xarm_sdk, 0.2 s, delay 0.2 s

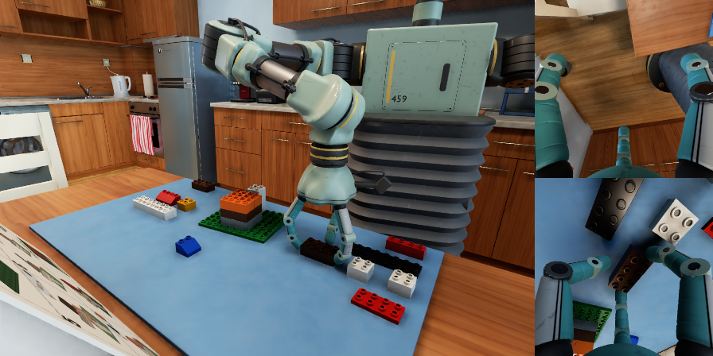R 481 -159 780, 0 0 -100, 95 -30 0, 56, tips 0 -27 144, 37 16 146, -37 16 146. L 496 302 1010, 0 0 -100, 0 -100 0, 142, tips 0 82 147, 71 -41 147, -71 -41 147. Base. Camera 945 -98 1050, -90 -32 -31, -34 94 0
right.set_servo_cartesian([480.7, -158.7, 779.6, -179.9, -0.1, 72.6])
right.set_gripper_position(333)
right.move_thumb(0.0, -26.8, 144.2)
right.move_index(37.1, 16.2, 146.0)
right.move_middle(-36.9, 16.2, 146.0)
left.set_servo_cartesian([496.4, 301.5, 1009.7, 179.9, 0.1, 0.0])
left.set_gripper_position(850)
left.move_thumb(0.0, 82.0, 146.6)
left.move_index(71.1, -41.1, 146.5)
left.move_middle(-71.1, -41.0, 146.5)
base.move(0.0, 0.0, 0.0)

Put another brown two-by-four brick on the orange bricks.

right.set_servo_cartesian([480.8, -158.7, 779.8, -179.8, -0.1, 72.6])
right.set_gripper_position(189)
right.move_thumb(0.0, -12.0, 138.0)
right.move_index(1.8, 1.0, 130.5)
right.move_middle(-1.6, 1.1, 130.4)
left.set_servo_cartesian([496.5, 301.5, 1009.6, 180.0, 0.1, 0.0])
base.move(0.0, 0.1, 0.0)
